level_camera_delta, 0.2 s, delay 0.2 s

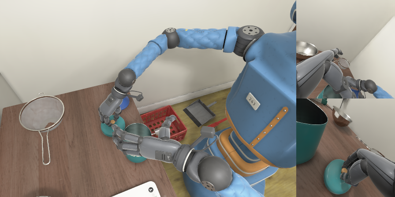R -134 697 465, 0 100 1, -76 0 -65, 10, tips 17 32 123, 25 60 125, 6 56 124, -13 52 121. L 5 439 292, -28 26 92, 96 0 29, 96, tips 17 37 107, 32 -130 106, 6 -131 108, -21 -131 104. Camera 1491, 3 76 66, 100 -4 0

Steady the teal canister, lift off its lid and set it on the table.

R500499499500500500490t499500500i500499500m500499500r500500500 L500500500t500501499i500499501m500501500r500500500
